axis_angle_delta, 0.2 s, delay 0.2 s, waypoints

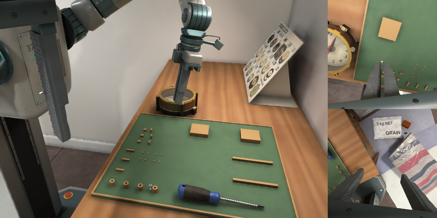R 428 -487 347, 0 0 -100, -58 -81 0, 92. L 508 97 126, -17 -9 -98, 41 -91 1, 8. Base. Camera 626 -665 508, -19 86 -48, 98 21 0

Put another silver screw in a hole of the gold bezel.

right position: 0.0 0.0 0.1
left position: 2.6 12.6 -0.1; rotation: 0.03 0.02 1.00 19.9; gripper: 0.0
base: 0.0 0.0 0.0
